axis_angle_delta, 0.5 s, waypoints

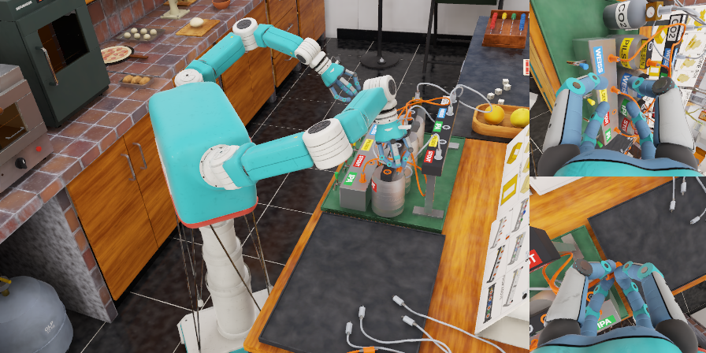R 482 -388 254, 6 -40 -91, -93 31 -20, 5, tips 0 -13 122, 3 0 117, 0 6 118, -16 0 123. L 569 71 238, 56 -45 -69, 82 18 55, 36, tips 0 25 123, 25 0 123, 0 -25 123, -25 0 123. Base. Camera -155 -1440 1138, 19 78 -59, 94 -31 -11

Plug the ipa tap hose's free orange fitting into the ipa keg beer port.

right position: 6.2 7.6 2.2; rotation: 0.19 -0.81 -0.55 32.6; gripper: 0.0; thumb: 0.0 2.5 -1.8; index: -2.3 0.0 -2.1; middle: 0.0 -2.7 -2.2; ring: 3.6 0.0 -3.0
left position: 0.0 0.0 0.0; gripper: 3.6; thumb: 0.0 0.0 0.0; index: 0.0 0.0 0.0; middle: 0.0 0.0 0.0; ring: 0.0 0.0 0.0
base: 0.0 0.0 0.0
